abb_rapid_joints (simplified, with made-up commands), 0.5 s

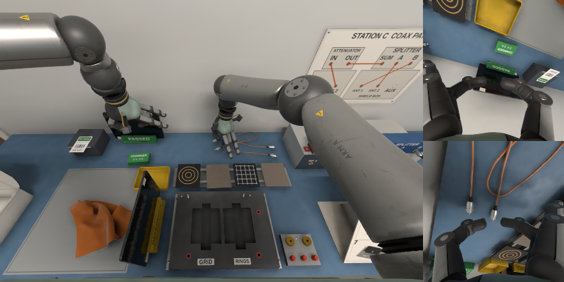R joints 94 -4 -132 44 -58 40 -70, 652 -41 43, -10 10 -99, -80 -59 3, 23, tips 0 -21 129, 23 98 133, 0 19 131, -23 101 131. L joints 126 44 -120 112 -75 7 81, 554 264 237, 24 8 -97, -28 96 1, 22, tips 0 21 129, 23 -101 131, 0 -19 130, -23 -102 129. Torso joints 724. Base. Head 0 49. Camera 134 2 648, 66 0 -75, 0 -100 0
T_ROB_R: MoveAbsJ [94.1,-4.1,-132.2,44.4,-58.3,40.1,-69.6], v10, fine, tool0;
T_ROB_R: g_MoveTo 22.5;
T_ROB_R: Set_thumb [0.0,-21.0,129.2];
T_ROB_R: Set_index [23.0,97.7,133.5];
T_ROB_R: Set_middle [0.0,19.2,130.6];
T_ROB_R: Set_ring [-23.0,101.0,130.7];
T_ROB_L: MoveAbsJ [125.6,43.9,-119.9,111.9,-74.9,6.9,80.8], v10, fine, tool0;
T_ROB_L: g_MoveTo 22.4;
T_ROB_L: Set_thumb [0.0,20.9,129.1];
T_ROB_L: Set_index [23.0,-100.7,131.0];
T_ROB_L: Set_middle [0.0,-19.1,130.4];
T_ROB_L: Set_ring [-23.0,-102.3,129.2];
Set_torso [724.2];
Set_base [0.0,0.0,0.0];
Set_head [0.0,48.7];

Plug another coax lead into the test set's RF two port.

T_ROB_R: MoveAbsJ [88.2,-7.8,-134.7,32.4,-60.7,47.2,-60.8], v100, fine, tool0;
T_ROB_R: g_MoveTo 12.5;
T_ROB_R: Set_thumb [0.0,-15.4,126.7];
T_ROB_R: Set_index [23.0,100.9,130.5];
T_ROB_R: Set_middle [0.0,11.0,127.2];
T_ROB_L: g_MoveTo 22.3;
T_ROB_L: Set_thumb [0.0,20.8,129.1];
T_ROB_L: Set_index [23.0,-103.1,128.6];
T_ROB_L: Set_middle [0.0,-18.9,130.3];
T_ROB_L: Set_ring [-23.0,-103.0,128.7];
Set_base [0.0,-0.2,0.0];
